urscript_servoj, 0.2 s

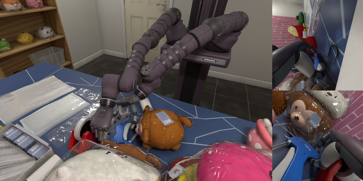R joints 10 95 49 22 -70 23 -9, 920 -178 22, 26 0 -97, 91 33 24, 18, tips 14 14 140, 15 56 141, 7 38 66, -9 36 58, -23 35 52. L joints -17 87 11 45 73 -11 -162, 800 -159 14, 69 24 -68, -32 95 0, 33, tips 16 -8 140, 16 -78 140, 7 -35 68, -9 -35 59, -23 -34 54. Torso joints 530. Camera 1198 113 559, -72 -38 -58, -46 89 -1
servoj([0.1782, 1.6544, 0.8480, 0.3856, -1.2301, 0.4060, -0.1607]) # right
rq_move(215) # right
set_thumb([0.014, 0.014, 0.140]) # right
set_index([0.015, 0.056, 0.141]) # right
set_middle([0.007, 0.038, 0.066]) # right
set_ring([-0.009, 0.036, 0.058]) # right
set_little([-0.023, 0.035, 0.052]) # right
servoj([-0.3046, 1.5232, 0.1936, 0.7873, 1.2749, -0.2003, -2.8336]) # left
rq_move(180) # left
set_thumb([0.016, -0.008, 0.140]) # left
set_index([0.016, -0.078, 0.140]) # left
set_middle([0.007, -0.035, 0.068]) # left
set_ring([-0.009, -0.035, 0.059]) # left
set_little([-0.023, -0.034, 0.054]) # left
set_torso([0.530])

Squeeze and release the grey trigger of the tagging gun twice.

servoj([0.1793, 1.6575, 0.8511, 0.3859, -1.2332, 0.4035, -0.1600]) # right
rq_move(248) # right
set_thumb([0.018, 0.030, 0.137]) # right
set_index([0.018, 0.038, 0.134]) # right
set_middle([0.007, 0.037, 0.066]) # right
servoj([-0.3016, 1.5194, 0.1945, 0.7943, 1.2533, -0.2003, -2.8137]) # left
rq_move(211) # left
set_thumb([0.016, -0.016, 0.139]) # left
set_index([0.016, -0.070, 0.138]) # left
set_middle([0.007, -0.036, 0.067]) # left
set_little([-0.023, -0.034, 0.053]) # left
